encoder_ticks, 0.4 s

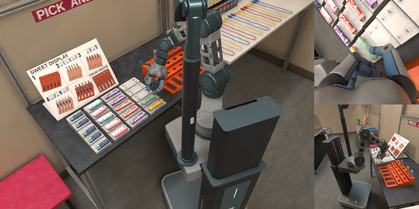R joints 30 -54 8 129 -36 38 112, 396 182 936, -20 43 -88, 37 -80 -47, 0, tips 0 23 126, 22 0 158, 0 -18 94, -22 0 158. Torso joints 575. Base. Camera -615 425 1875, 68 -18 -71, -31 -95 -6
2392,1439,2141,3514,1633,2475,3325,0,0,23,126,22,0,158,0,-18,94,-22,0,158,575,0,0,2048

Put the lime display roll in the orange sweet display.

2391,1440,2154,3520,1638,2460,3317,0,0,29,120,22,0,158,0,-23,95,-22,0,158,575,0,0,2048
